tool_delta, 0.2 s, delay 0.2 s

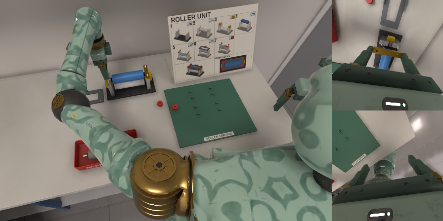R 426 517 325, 0 100 0, 99 0 -16, 110. L -247 567 551, 0 100 -1, -25 1 97, 80. Base. Camera 1584, 0 85 53, 100 0 0

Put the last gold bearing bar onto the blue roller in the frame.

R500500500 L501509525500500503490 B500500500
